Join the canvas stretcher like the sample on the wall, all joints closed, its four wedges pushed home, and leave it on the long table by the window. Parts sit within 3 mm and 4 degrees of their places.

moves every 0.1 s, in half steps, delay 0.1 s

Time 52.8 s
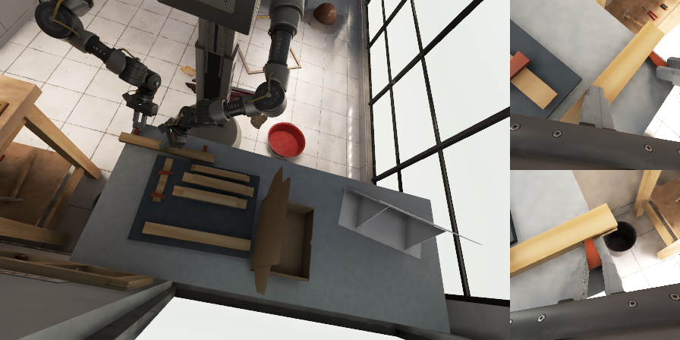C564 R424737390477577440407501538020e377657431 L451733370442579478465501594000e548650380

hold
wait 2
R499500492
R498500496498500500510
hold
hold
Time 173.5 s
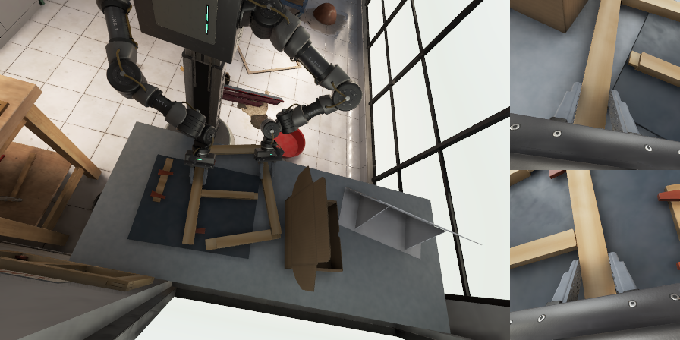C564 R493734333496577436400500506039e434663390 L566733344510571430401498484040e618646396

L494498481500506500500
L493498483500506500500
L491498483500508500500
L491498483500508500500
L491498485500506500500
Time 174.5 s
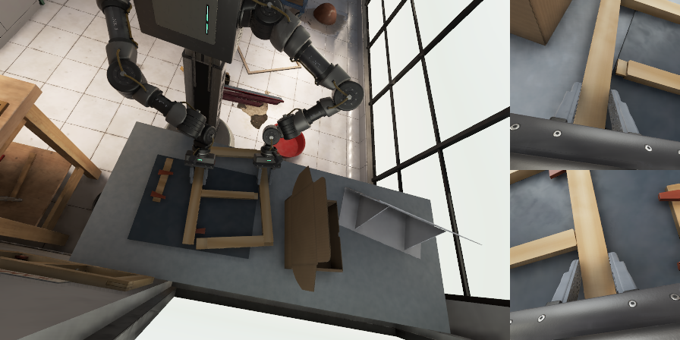C564 R493735333496577436400500506039e434663390 L563733336503571430400498493040e617644393

L500498496
L498496496500504500500
L500498500498506500500
L500498500
hold
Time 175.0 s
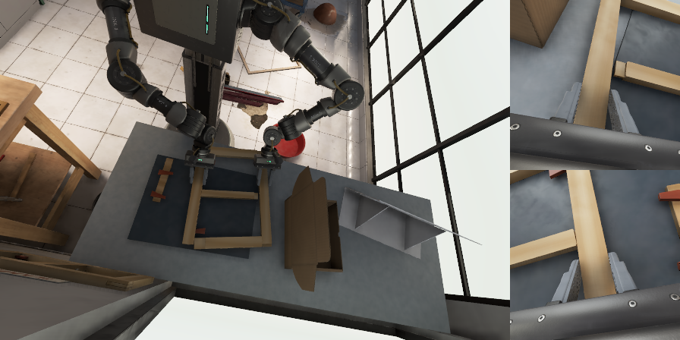C564 R493735333496577436400500506039e434663390 L563733335501571430400498496040e617643394

hold
hold
hold
hold
L498498500
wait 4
L498496498500502498500
hold
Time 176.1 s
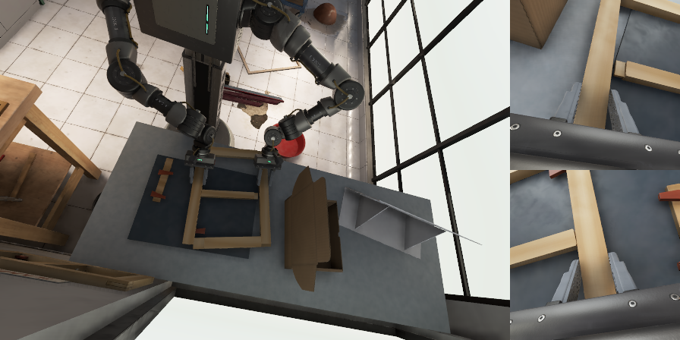C564 R493735333496577436400500506039e434663390 L563733335500571429400498498040e618643394

L500498498498504498500
L500500498
L500500498500502498500
L500498498500502498500
L500498498
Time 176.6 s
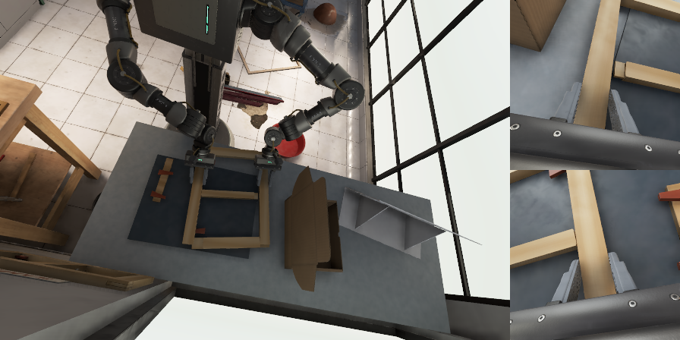C564 R493735333496577436400500506039e434663390 L563733335500571429400499500040e618643394

L500498498500504500500
hold
L498498498500504498500
L498498496
L498498496500504500500
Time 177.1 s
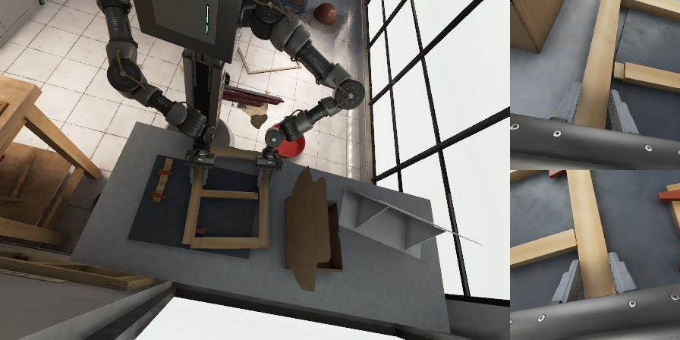C564 R493735333496577436400500506039e434663390 L563733334498571429400499502040e618643394

L500498496500504500500
L500498498
L498498498
L496498498500504500500
L496498498
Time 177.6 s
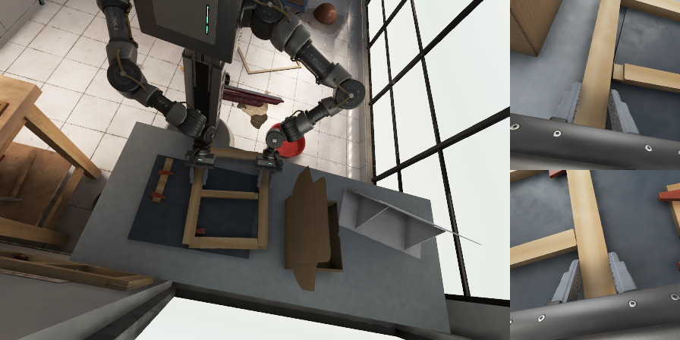C564 R493735333496577436400500506039e434663390 L563733333497571429400499504040e618642394

L498498498
hold
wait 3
L498498502
L496498502
hold
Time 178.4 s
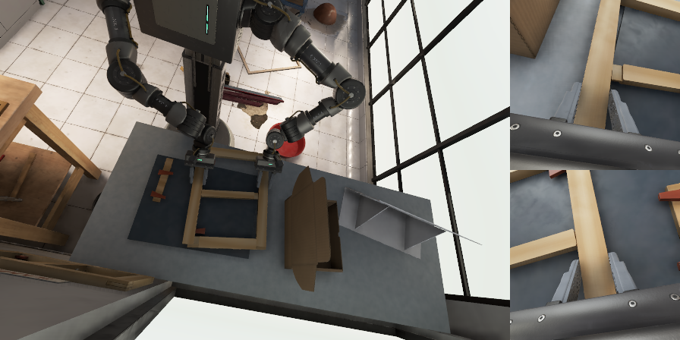C564 R493735333496577436400500506039e434663390 L562733333496571430400499505040e618642394

L494498501
hold
hold
L498498504
L499498506
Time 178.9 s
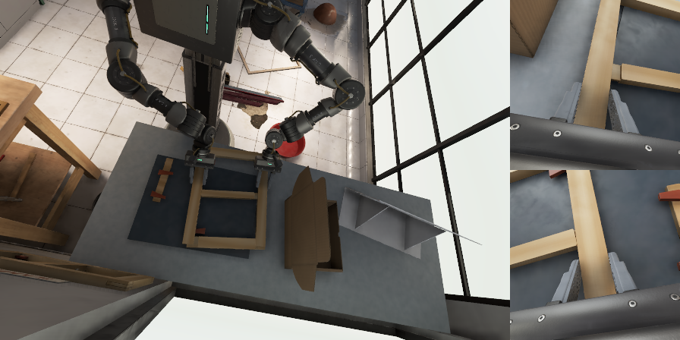C564 R493735333496577436400500506039e434663390 L562733333496571430400499505040e618642394

L499498508
hold
L499500506
L498500504
L496498504
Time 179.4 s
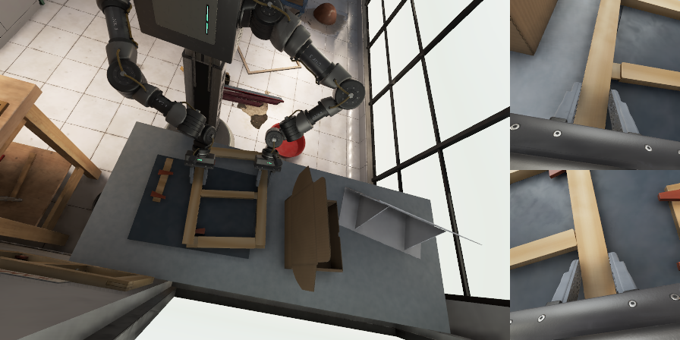C564 R493735333496577436400500506039e434663390 L562733334496571430400499505040e618643394

L496498502
L494498499
hold
hold
hold
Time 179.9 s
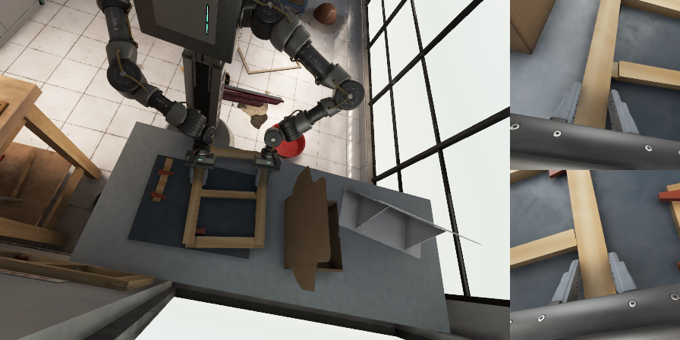C564 R493735333496577436400500506039e434663390 L561733334496571430400499505040e617643394

L498498498
L498498496
L497498494
L497498492
L497498492
L497498494498500502500
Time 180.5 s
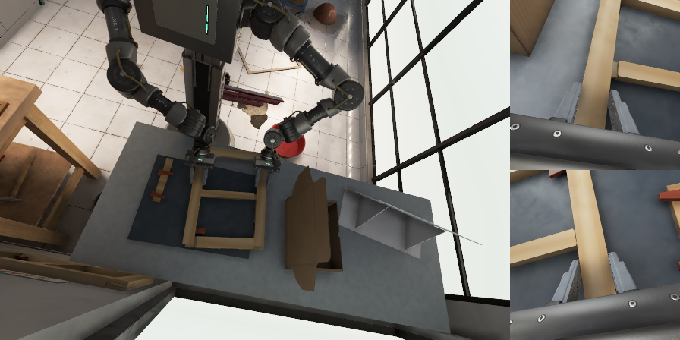C564 R493735333496577436400500506039e434663390 L560733333496571430400499505040e617643393

L497498494
L497498494
L495498492
L495498492
L495498492
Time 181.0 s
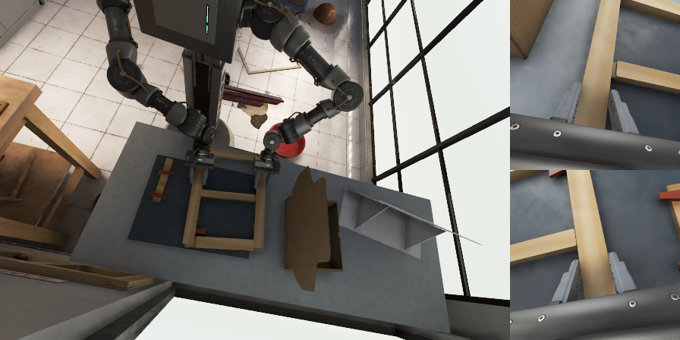C564 R493735333496577436400500506039e434663390 L559733331495571429400498505040e616643392

L495498494
L492498497
L492498499
L490498501500502500500
L492498501
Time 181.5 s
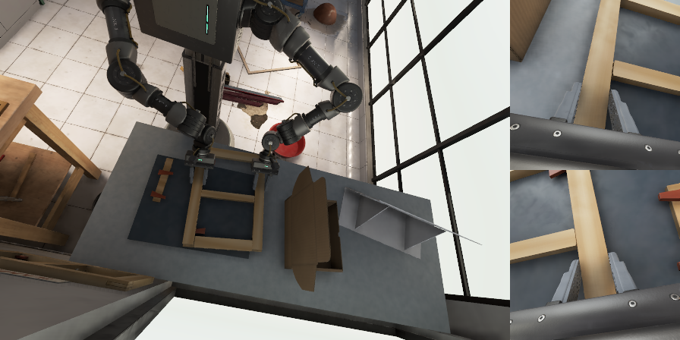C564 R493735333496577436400500506039e434663390 L558733330495571429400498505040e615644391

L494498501
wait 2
R500496502 L496494502
R500492502 L496492502
R498488504 L494488501
R495486506 L490486503
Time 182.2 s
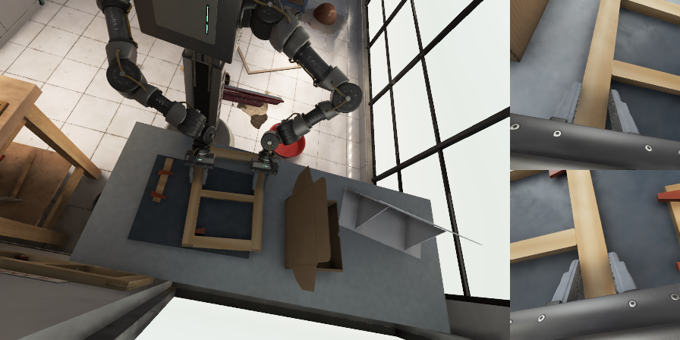C564 R492734333496577437400500506039e434663390 L557733330495571430400499506040e615643390

R491488513498502500500 L485486507500504500500
R484490521498504500500 L479490510500506500500
R480494526498506500500 L473494514500506500500
R475494528498506500500 L469496515498506500500
R473496530500506498500 L467498515498508502500
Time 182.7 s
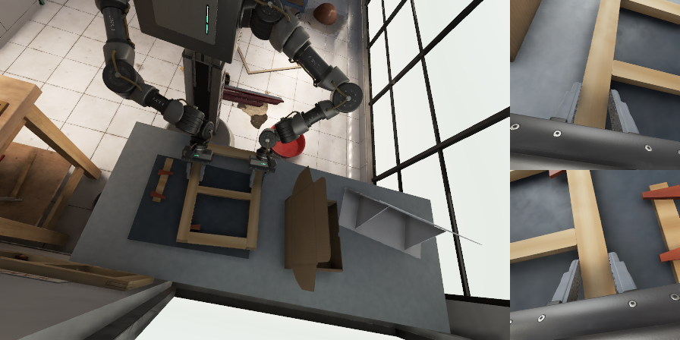C564 R489732337494577436400500509039e431664390 L553731332493571430400499509040e615643390

R473498530500506498500 L467500515500508502500e489504487
R475502528500506500500 L469502513500508502500
R480502524498506500500 L473502512
R486506519 L479506510500504500500
R491506511498502500500 L485506507
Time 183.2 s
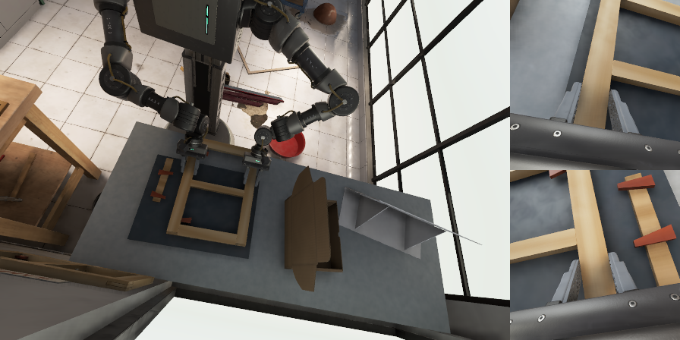C564 R483733343491577437401500514039e427669392 L547731334489571430401499514040e613645387

R497506506 L492506503498502500500
R500504504 L494506501
R502502502
L498502502
hold
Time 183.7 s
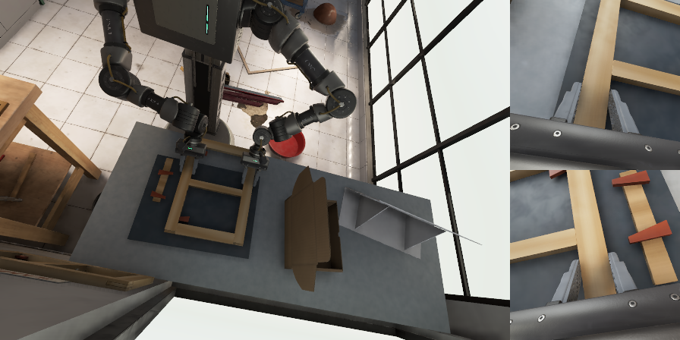C564 R481735344490577437401500515039e426671393 L546733335489570430401499515040e611647387

R502500502500500498525 L500500502502500500525
hold
hold
L500500500500500500500
hold
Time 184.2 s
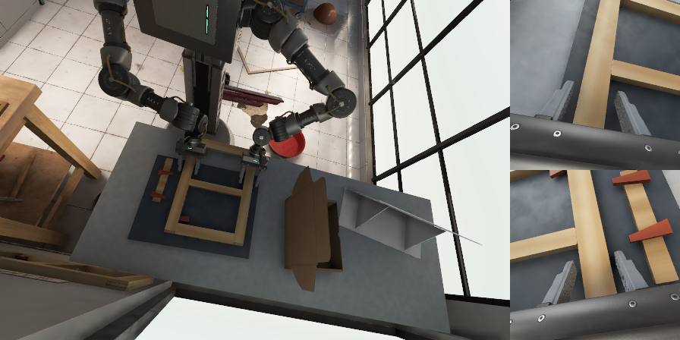C564 R482735344491577437401501515063e425671393 L545733335489571430401499515065e611646387

hold
R498496500 L500498502
R498484500 L500486502
R500468500e509482493 L500468502
R506450501500498500500e525422466 L500450500
R502440500e534370451 L500440500
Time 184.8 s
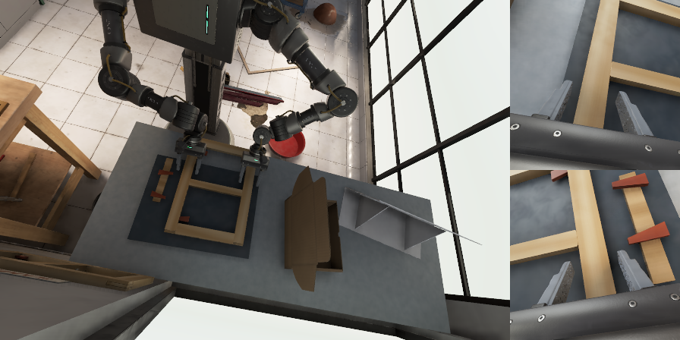C564 R481732344491577437401501515064e426670392 L545731335489571430401499515065e612645387

R496438500e532362455 L502440500
R494446499502502502500e525390472 L502446500
R496466502e517436487 L500466500
R496484500 L498484500
hold
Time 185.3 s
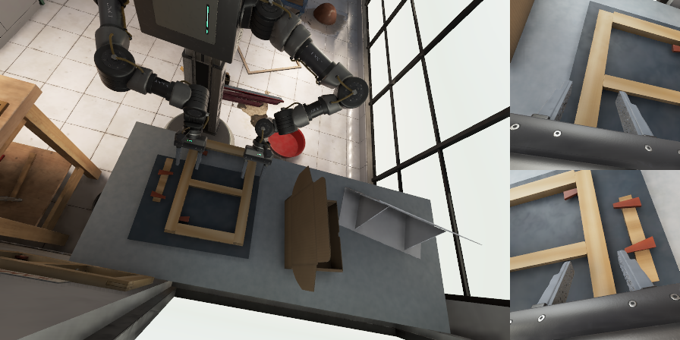C564 R482720344491577436401500515064e432645384 L546719335488571430401499515065e615637389

hold
hold
hold
hold
L500500502
L500502502
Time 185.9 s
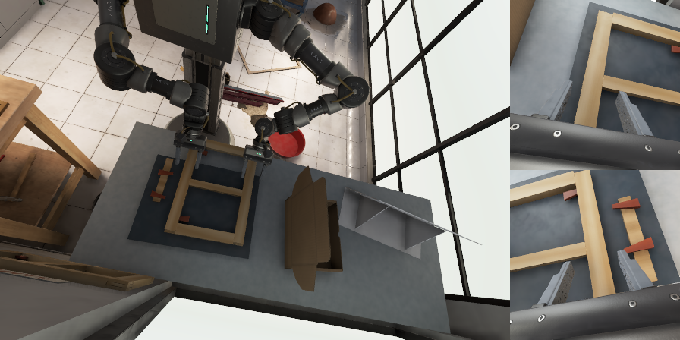C564 R481719344491577437401500515064e432644384 L546718335489571430401499515065e615637389

hold
hold
hold
B500500502
B500500511
B500500525
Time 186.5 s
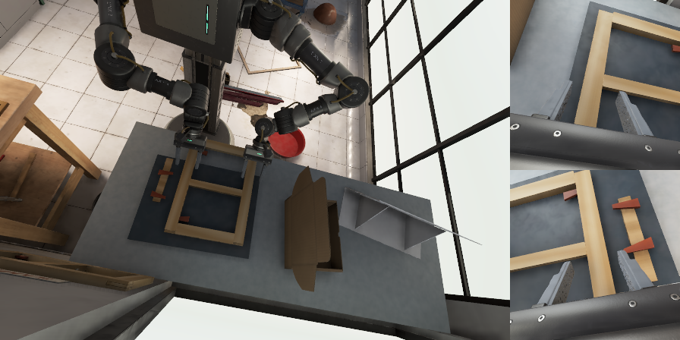C564 R482719344491577437401500515064e432644384 L546718335489571430401499515065e615637389

B500500539
R506498503 L504500502 B500500551
B500500561
L502498504 B500500568
R500500500 L502498502 B500500574
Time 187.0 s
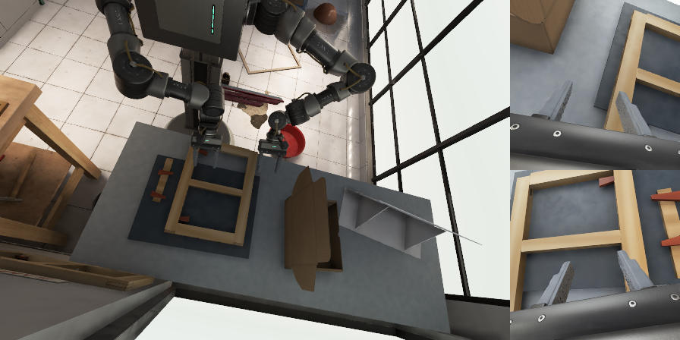C564 R502719346500577436400500500064e447644378 L566718347499571429400499500065e627637410

B500500577
B500500576
B500500574
B500500568
B500500561
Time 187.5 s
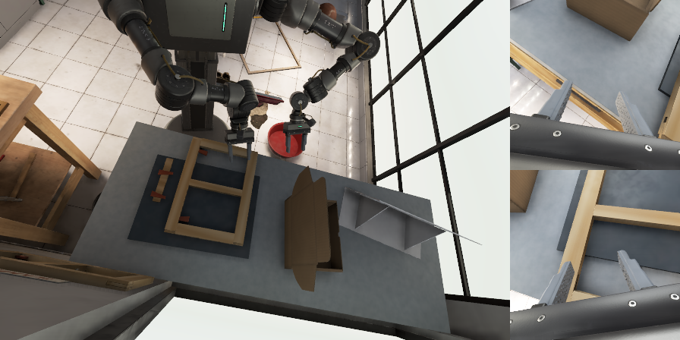C564 R537719357518577439404500472064e476644373 L599718376519571432404499472065e640637454

B500500553
B500500540
L496500498 B500500526
R496500498 B500500514
R494500495 L496500496
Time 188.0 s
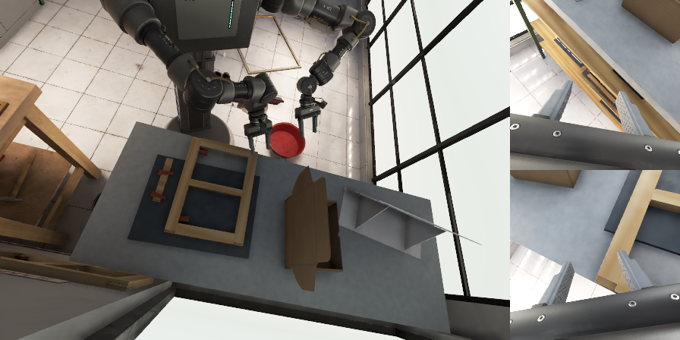C564 R557719369528577443410500456064e494644373 L615718398530571436410499456065e641637482

hold
L498498498
hold
hold
hold
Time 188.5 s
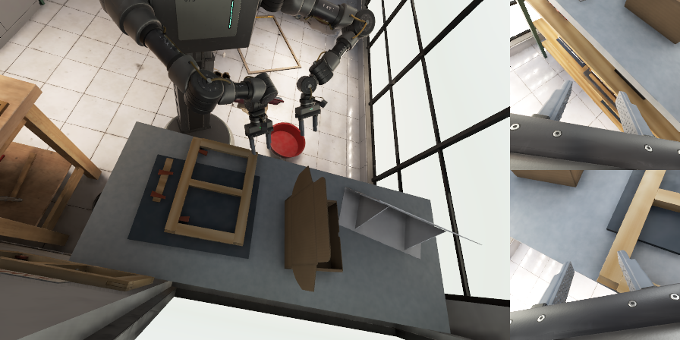C564 R557719369529577443410500455064e494644373 L615718398531571436410499455065e641637482

hold
R477500482500496500468e482482476 L486500475500504500460
R453500462500492500500e464456455 L474500448500508500460
R427500437500490500500e436446428 L461500418502512500460
R412502426500488500500e414458422 L454500402502514500500
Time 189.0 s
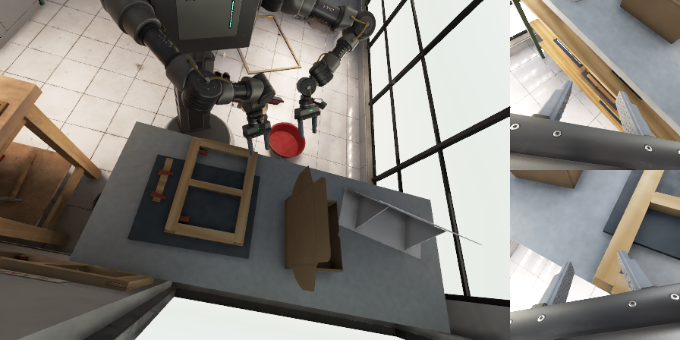C564 R554719366530577443412500453058e491641369 L613718394529571435409498458064e641637477

R404502421502486500500 L449500393502516500460
R404500425502486500500e369492418 L447500395502516500465
R404498429500486500500 L449500397502516500500
R399500435500486500500 L449498397502516500500
R397500441500484500500 L449500395502514500500
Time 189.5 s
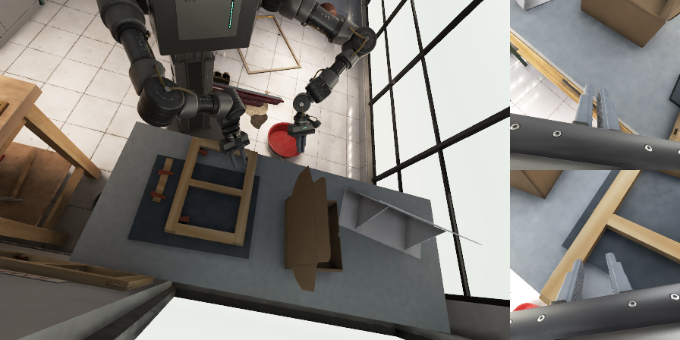C564 R532719348536577447417500444032e464635350 L601718370520572433405499470001e635637451

R392502446500482500500 L449498395502516500500e452498409
R390502450500482500500 L445500399502516500500e448494411
R388500450500482500500 L438498402502516500500
R390498452500482498500e335490506 L428500409502516500500
R389500456500482498500 L419500417502516500500
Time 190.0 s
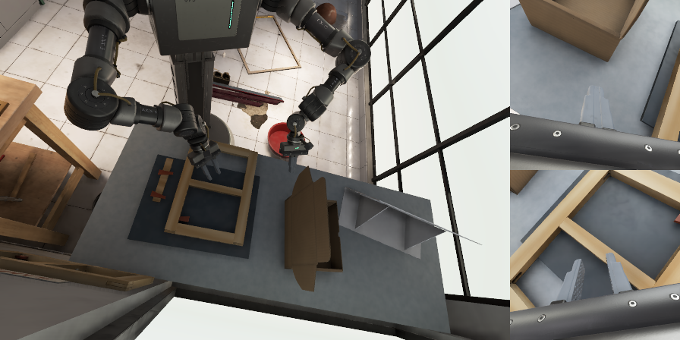C564 R509720336542577452425500434032e426632342 L590719347512573433402499481000e624637429

R387500466500484500500 L414502422500516498500
R382502474500484500500 L412504424500516498500
R381500480498482500500 L410502424500516500500
R381502482498482500500e360508562 L410500424502516500500
R381500482500484500500e376506567 L410500424502516500500
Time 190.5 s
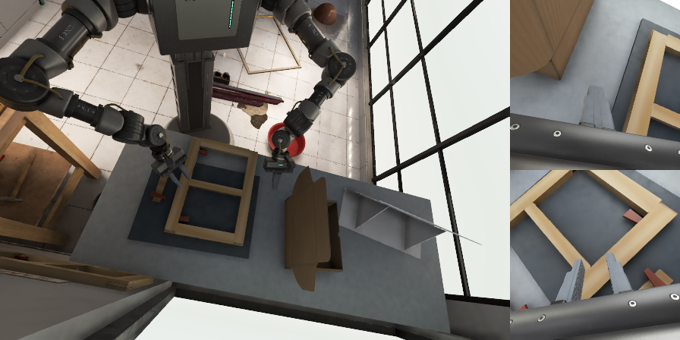C564 R478720327549577459436500423032e390632349 L568719325503574433400500496000e607639412

R387502480500484500500e394498565 L414502426500516500500
R405508480500476500500 L418502429500514500500
R428516478500468500500 L424502433500514500500
R448522477500466500500 L438500446500510500500
R462524481500468500500 L457502462500508500500
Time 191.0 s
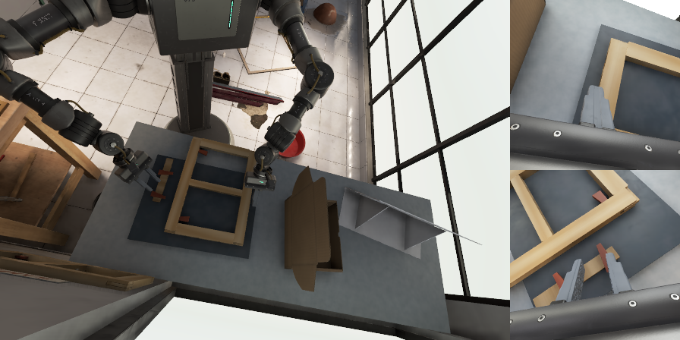C564 R455721323555577467448500415032e367632363 L549720309495575434400500507000e586642399

R481516488500478500500 L478500480
hold
hold
hold
hold
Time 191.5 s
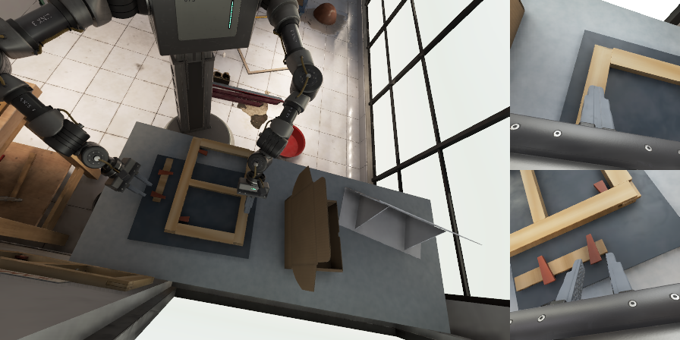C564 R448724319560576477465500406032e366632364 L542720302492575434401500512000e578643396

hold
R502502500 L502500500
hold
hold
hold
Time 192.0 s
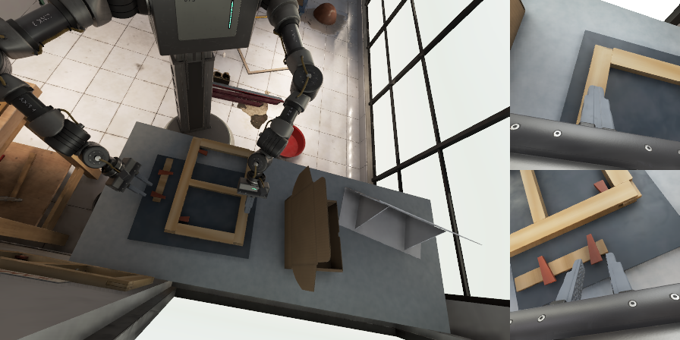C564 R449725319560577477465500406032e366632364 L542720302492575434401500512000e578643396

L500500500
hold
R504506498
R510520497
R514532495
R512534495
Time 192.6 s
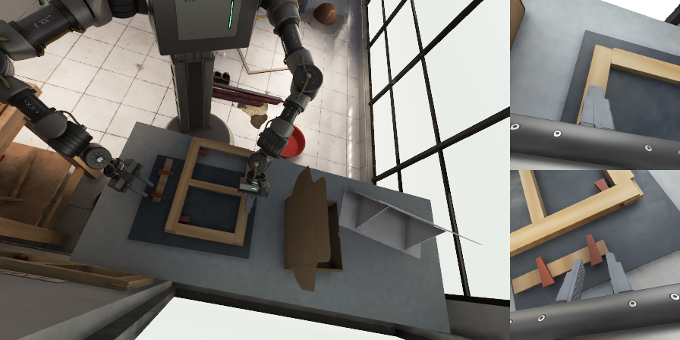C564 R450727319560577477465500406032e367633363 L542720302492575434401500512000e578643396

R510532497
R506528497
R504522500
hold
hold
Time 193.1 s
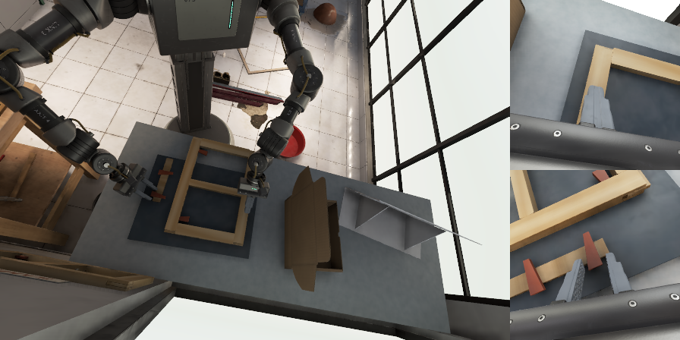C564 R452734318560577477465500406032e371638360 L542720302492575434401500512000e578643396

R500500500
R500500500500500500467
hold
hold
hold
hold
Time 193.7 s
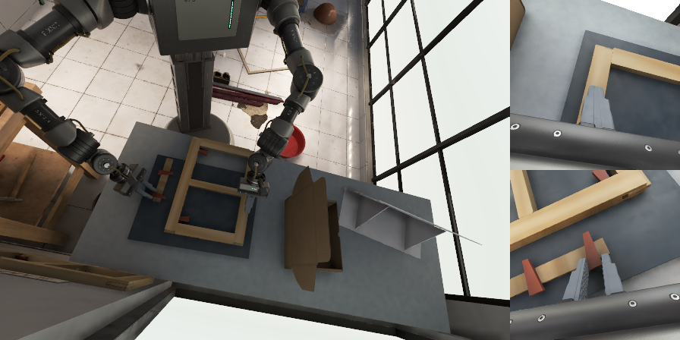C564 R452734318560577477465500406020e371638360 L542720302492575434401500512000e578643396

hold
R500474500
R502448498
R515434493e494460499
R535440489
R569460474
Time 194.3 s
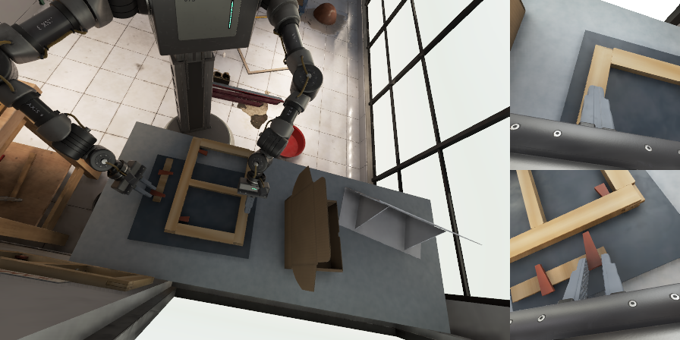C564 R453725317560577477465500406020e370634361 L542720302492575434401500512000e578643396

R596480462
R612494454
R616498454500502500500
R614498456
R614494456
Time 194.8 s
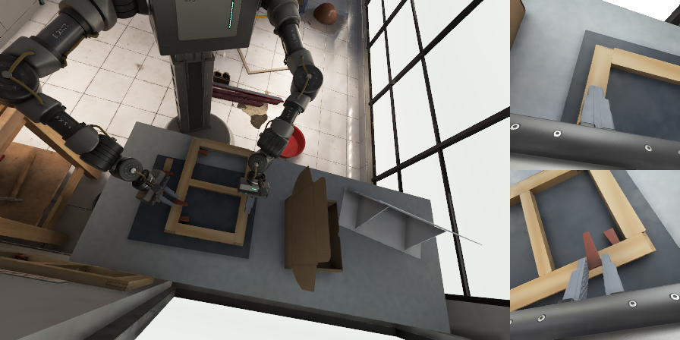C564 R477721308560577478464500407020e387633351 L542720302492575434401500512000e578643396

R612496456e613504466
R614496456
R614496454
R612498456500502500500 L500502500
R596514462 L500522500
